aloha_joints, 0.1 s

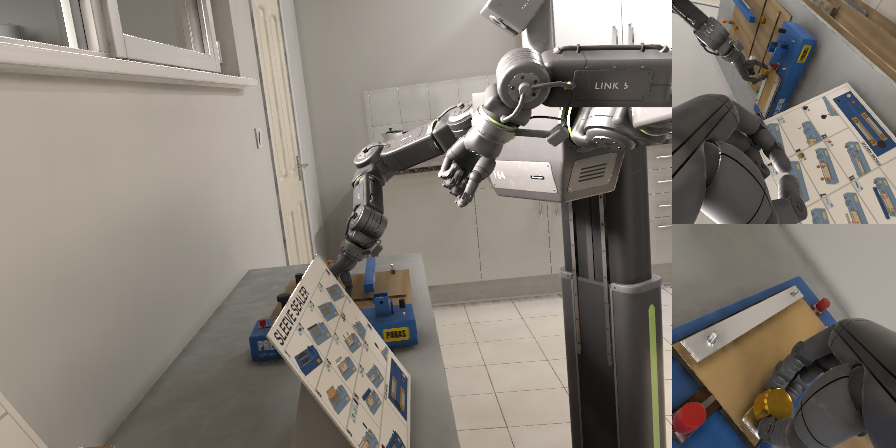R joints 58 66 -92 121 21 -64 89, 456 -264 85, 1 1 -100, 97 -22 1, 17, tips 11 24 104, 20 53 105, 5 53 104, -8 36 47, -18 35 42. L joints 123 76 -111 113 122 -64 -92, 471 268 368, 57 -2 -82, 34 92 21, 0, tips 15 -31 91, 16 -48 92, 6 -37 62, -8 -34 56, -18 -33 50. Torso joints 792. Base. Camera 1009 1032 535, -40 -90 -18, -90 42 -13
[2.152, 1.328, -1.944, 1.964, 2.127, -1.119, -1.613, 0.00, 0.015, -0.031, 0.091, 0.016, -0.048, 0.092, 0.006, -0.037, 0.062, -0.008, -0.034, 0.056, -0.018, -0.033, 0.050, 1.010, 1.148, -1.604, 2.111, 0.370, -1.123, 1.560, 0.21, 0.011, 0.024, 0.104, 0.020, 0.053, 0.105, 0.005, 0.053, 0.104, -0.008, 0.036, 0.047, -0.018, 0.035, 0.042, 0.792, 0.000, 0.000, 0.000]

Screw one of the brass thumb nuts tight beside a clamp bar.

[2.151, 1.328, -1.945, 1.962, 2.128, -1.119, -1.614, 0.00, 0.015, -0.031, 0.091, 0.016, -0.048, 0.092, 0.006, -0.037, 0.063, -0.009, -0.034, 0.056, -0.018, -0.033, 0.050, 1.041, 1.188, -1.626, 2.089, 0.432, -0.956, 1.346, 0.03, 0.012, 0.027, 0.103, 0.020, 0.052, 0.105, 0.004, 0.052, 0.104, -0.008, 0.035, 0.048, -0.018, 0.035, 0.043, 0.792, 0.000, 0.000, 0.000]
